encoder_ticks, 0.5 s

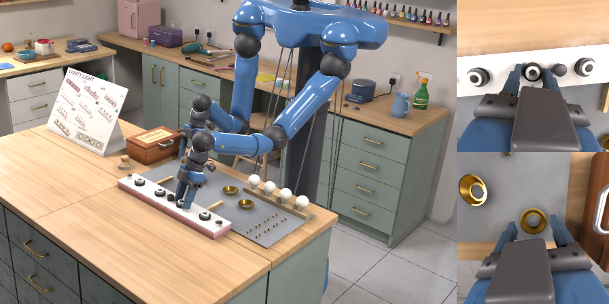R joints -4 -1 132 1 -111 -3, 449 -187 46, 33 4 -94, 12 -99 0, 71. L joints -14 43 64 0 -87 -1, 724 53 48, 33 -8 -94, -26 -96 -1, 47. Torso joints 658. Base. Camera 1858 1199 999, -69 -58 -43, -66 75 4
2005,2035,3545,2061,787,2017,71,1886,2535,2778,2047,1061,2035,47,658,0,0,2048

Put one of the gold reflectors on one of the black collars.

2005,2034,3548,2060,786,2018,71,1883,2487,2889,2046,997,2038,49,658,0,0,2048
